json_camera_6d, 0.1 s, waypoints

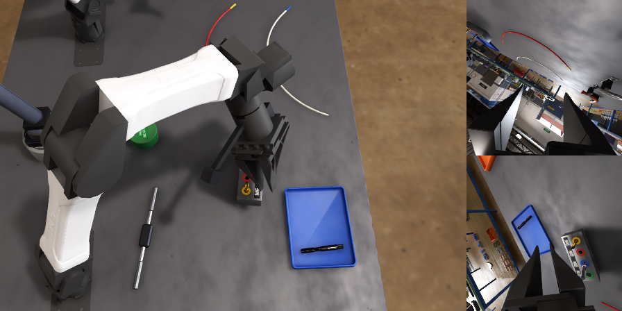R 57 52 782, 37 71 59, -84 -1 54, 20. L -113 -421 1007, 74 59 31, 21 -65 74, 75. Camera 828, 0 -46 -89
{"right": {"position": [0.057, 0.052, 0.782], "rotation": [-0.393, 0.700, -0.596, -0.841, -0.012, 0.541], "gripper": 0.020}, "left": {"position": [-0.113, -0.421, 1.007], "rotation": [-0.639, 0.481, 0.601, 0.206, -0.645, 0.736], "gripper": 0.075}}

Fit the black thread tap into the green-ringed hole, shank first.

{"right": {"position": [0.079, 0.082, 0.781], "rotation": [-0.587, 0.707, -0.395, -0.735, -0.260, 0.626], "gripper": 0.023}, "left": {"position": [-0.113, -0.421, 1.006], "rotation": [-0.639, 0.481, 0.601, 0.206, -0.645, 0.736], "gripper": 0.075}}
